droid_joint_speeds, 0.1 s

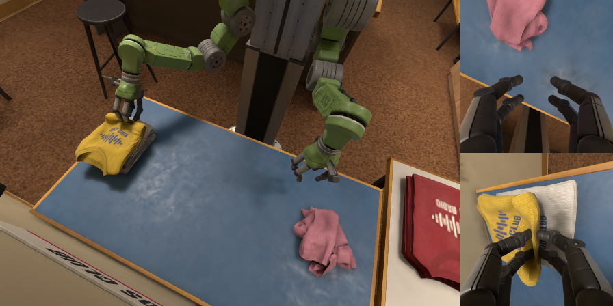R joints 36 -26 55 87 164 109 -67, 482 -392 919, 53 0 -84, -84 0 -53, 2, tips 19 -11 145, 18 7 143, -18 8 144, -18 -8 144. L joints 13 -31 96 52 109 161 -145, 443 282 986, 1 0 -100, 49 -87 0, 44, tips 18 30 147, 18 -30 147, -18 -30 147, -18 30 147. Torso joints 722. Base. Camera 858 158 1615, -50 -17 -85, -41 91 6

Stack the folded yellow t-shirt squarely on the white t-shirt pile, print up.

[0.08, 0.01, -0.19, 0.21, 0.00, 0.06, -0.09, 1.00, 0.000, 0.000, 0.000, 0.000, 0.000, 0.000, 0.000, 0.000, 0.000, 0.000, 0.000, 0.000, 0.00, 0.00, 0.05, -0.04, -0.04, 0.05, -0.04, 0.65, 0.000, 0.000, 0.000, 0.000, 0.000, 0.000, 0.000, 0.000, 0.000, 0.000, 0.000, 0.000, -0.013, 0.000, 0.000, 0.00]
